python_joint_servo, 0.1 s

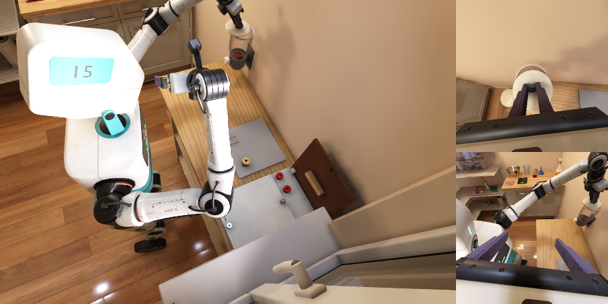R joints 108 11 -41 85 -57 95 5, 289 77 1396, -22 70 -68, 98 14 -17, 128. L joints 104 55 -65 67 -115 101 28, 591 516 1230, 45 22 -87, 42 -91 -1, 22. Torso joints 399. Base. Camera 257 -476 2012, 18 42 -89, 97 -20 10
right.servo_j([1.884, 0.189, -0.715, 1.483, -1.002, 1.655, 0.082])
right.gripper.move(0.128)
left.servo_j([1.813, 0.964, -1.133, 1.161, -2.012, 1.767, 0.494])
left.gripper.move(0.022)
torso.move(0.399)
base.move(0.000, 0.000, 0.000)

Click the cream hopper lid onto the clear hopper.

right.servo_j([1.885, 0.189, -0.715, 1.484, -1.002, 1.654, 0.083])
left.servo_j([1.812, 0.905, -1.147, 1.026, -2.042, 1.703, 0.428])
left.gripper.move(0.000)
